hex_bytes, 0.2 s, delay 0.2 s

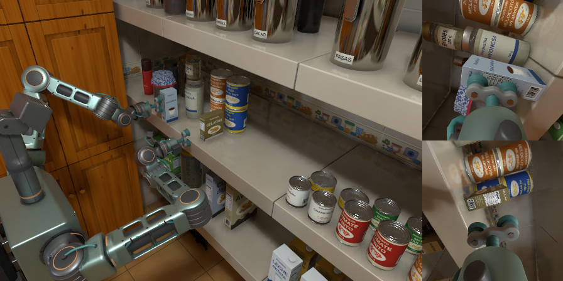R -79 652 1015, 78 -4 63, -4 -100 -2, 40. L -214 615 1227, 74 0 67, 0 100 -1, 0. Camera 1164, 1 55 84, 100 -2 0

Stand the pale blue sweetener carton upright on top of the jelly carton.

76280B7A28008008000007FE7FD7FB800800800FFF
